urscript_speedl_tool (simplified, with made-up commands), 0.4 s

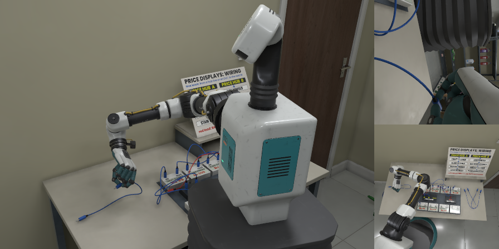R -236 768 1093, -33 78 -53, 81 -5 -58, 2, tips 18 35 106, 18 58 107, 7 45 62, -10 43 56, -22 41 51. Base. Camera 899, 1 42 91, 100 -2 0

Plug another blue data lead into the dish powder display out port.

speedl(in_tool([0.002, 0.003, -0.002, 0.00, 0.00, 0.00]), a=5)
rq_move(254)
set_thumb([0.000, 0.000, 0.000])
set_index([0.000, 0.000, 0.000])
set_middle([0.000, 0.000, 0.000])
set_ring([0.000, 0.000, 0.000])
set_little([0.000, 0.000, 0.000])
set_base([-0.103, 0.049, -0.541])
